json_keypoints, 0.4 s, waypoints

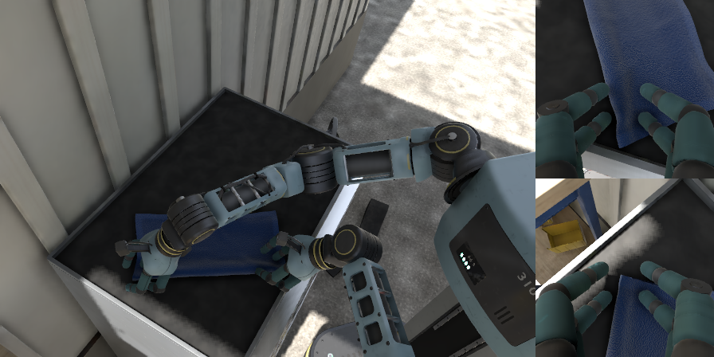R 698 -238 27, 53 -7 -85, 4 -99 10, 32, tips 19 -24 131, 19 24 131, -19 24 131, -19 -23 131. L 432 -197 28, 53 -36 -77, -46 -88 10, 31, tips 19 24 131, 19 -24 131, -19 -23 131, -19 24 131. Camera 618 143 793, -25 -57 -78, -95 28 10
{"right": {"points": [634.3, -229.8, 128.4, 696.7, -211.8, 24.1, 698.6, -263.8, 29.4], "thumb": [18.6, -24.2, 131.2], "index": [18.6, 24.3, 131.4], "middle": [-18.6, 24.3, 131.2], "ring": [-18.6, -22.9, 130.7]}, "left": {"points": [368.5, -153.3, 120.1, 420.1, -219.8, 30.8, 444.1, -174.5, 25.7], "thumb": [18.6, 23.6, 131.3], "index": [18.6, -24.0, 131.3], "middle": [-18.6, -23.2, 130.8], "ring": [-18.6, 24.0, 131.3]}}

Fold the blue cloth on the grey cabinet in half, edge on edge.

{"right": {"points": [634.5, -235.9, 123.4, 697.2, -216.1, 20.5, 698.9, -261.1, 22.8], "thumb": [18.6, -19.2, 131.2], "index": [18.6, 19.3, 131.4], "middle": [-18.6, 19.5, 131.2], "ring": [-18.6, -19.5, 131.5]}, "left": {"points": [368.7, -157.4, 120.1, 422.2, -216.2, 27.5, 442.9, -176.9, 25.2], "thumb": [18.6, 18.6, 131.2], "index": [18.6, -19.0, 131.3], "middle": [-18.6, -19.8, 131.6], "ring": [-18.6, 19.2, 131.3]}}
